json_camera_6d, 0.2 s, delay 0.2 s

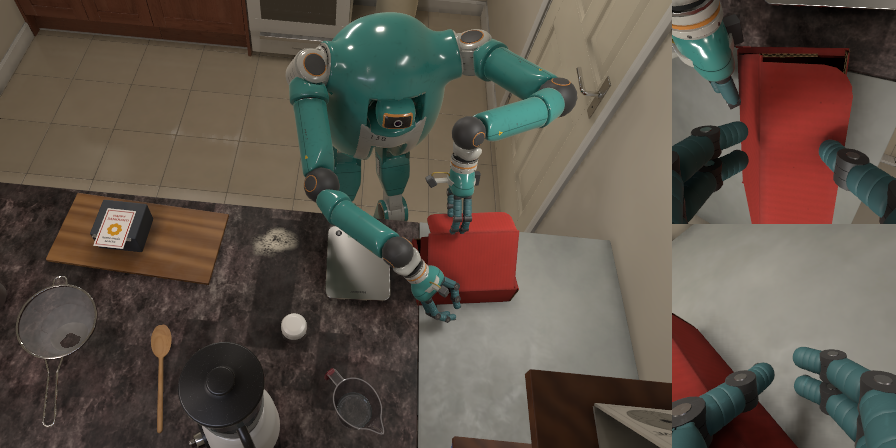R 290 213 1367, 63 63 45, -63 76 -18, 13, tips 0 -16 145, 12 15 147, -12 15 147. L 288 -10 1329, 0 80 60, -6 -60 80, 51, tips 0 34 146, 12 -34 147, -12 -34 146. Base. Camera 1317, 4 -53 -85
{"right": {"position": [0.290, 0.213, 1.367], "rotation": [0.456, 0.172, -0.873, -0.629, 0.756, -0.180], "gripper": 0.013, "thumb": [0.000, -0.016, 0.145], "index": [0.012, 0.015, 0.147], "middle": [-0.012, 0.015, 0.147]}, "left": {"position": [0.288, -0.010, 1.329], "rotation": [-0.998, 0.036, -0.052, -0.063, -0.597, 0.799], "gripper": 0.051, "thumb": [0.000, 0.034, 0.146], "index": [0.012, -0.034, 0.147], "middle": [-0.012, -0.034, 0.146]}, "base": [0.000, 0.000, 0.000]}

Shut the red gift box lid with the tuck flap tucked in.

{"right": {"position": [0.290, 0.213, 1.367], "rotation": [0.457, 0.169, -0.873, -0.628, 0.756, -0.182], "gripper": 0.014, "thumb": [0.000, -0.016, 0.146], "index": [0.012, 0.015, 0.147], "middle": [-0.012, 0.015, 0.147]}, "left": {"position": [0.287, 0.003, 1.357], "rotation": [-0.998, 0.036, -0.052, -0.063, -0.598, 0.799], "gripper": 0.053, "thumb": [0.000, 0.036, 0.146], "index": [0.012, -0.034, 0.147], "middle": [-0.012, -0.034, 0.146]}, "base": [0.000, 0.000, 0.000]}
